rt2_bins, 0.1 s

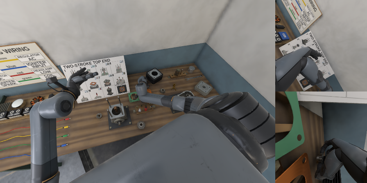R 574 -374 17, 7 -71 -70, 100 2 7, 20, tips 17 21 108, 26 71 110, 6 45 65, -13 42 58. L 549 -1 356, 37 -92 -10, -83 -38 40, 96, tips 17 13 122, 29 -106 123, 6 -107 125, -18 -107 121. Base. Camera 112 -34 738, 48 -27 -83, -48 -88 0

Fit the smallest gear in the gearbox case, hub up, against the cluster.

0 129 131 130 137 130 121 241 128 128 128 128 128 128 128 128 128 128 128 128 128 128 128 128 128 128 0 128 128 128 128 128 128 128 128 128 128 128 128 128 128 128
